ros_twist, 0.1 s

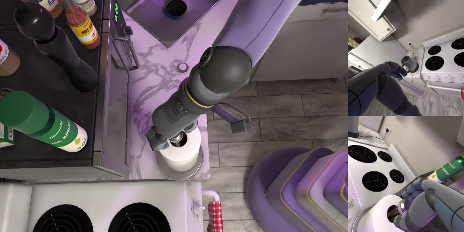R 386 -553 284, -2 0 -100, 93 -37 -2, 40, tips 17 12 106, 26 68 106, 7 68 106. L 436 -49 511, 0 0 -100, -100 0 0, 83, tips 17 11 104, 26 -92 107, 7 -92 107. Camera 458 -449 800, -18 -25 -95, -69 72 -5

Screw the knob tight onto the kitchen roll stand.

right_twist: {linear: {x: 0.002, y: -0.010, z: -0.001}, angular: {x: 0.01, y: 0.00, z: 0.95}}
right_gripper: {position: 0.040}
right_thumb: {thumb_x: 0.000, thumb_y: 0.000, thumb_z: 0.000}
right_index: {index_x: 0.000, index_y: 0.000, index_z: 0.000}
right_middle: {middle_x: 0.000, middle_y: 0.000, middle_z: 0.000}
left_twist: {linear: {x: 0.000, y: 0.001, z: 0.000}, angular: {x: 0.00, y: 0.00, z: 0.00}}
left_gripper: {position: 0.083}
left_thumb: {thumb_x: 0.000, thumb_y: 0.000, thumb_z: 0.000}
left_index: {index_x: 0.000, index_y: 0.000, index_z: 0.000}
left_middle: {middle_x: 0.000, middle_y: 0.000, middle_z: 0.000}
